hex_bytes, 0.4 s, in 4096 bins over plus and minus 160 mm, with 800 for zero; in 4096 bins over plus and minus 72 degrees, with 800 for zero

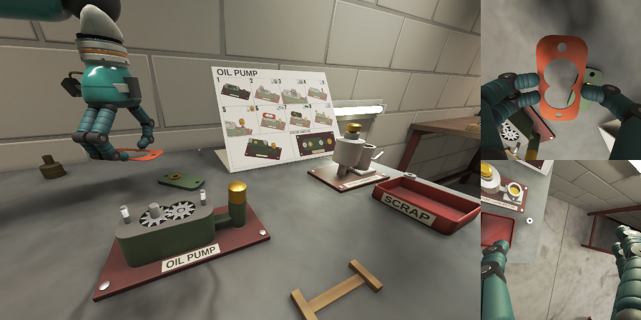R 403 -112 283, 19 82 53, 69 -50 53, 126, tips 0 -75 146, 12 74 147, -12 74 147. L -208 111 287, -1 100 0, 13 0 99, 44, tips 0 31 130, 12 -31 131, -12 -31 131. Base. Camera 1021, 0 39 92, 100 0 0

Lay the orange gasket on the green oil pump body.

80080080080080080000080080080080080080080080080044C4D88077FB7FB62CC3D800800800800800800800800800800800800
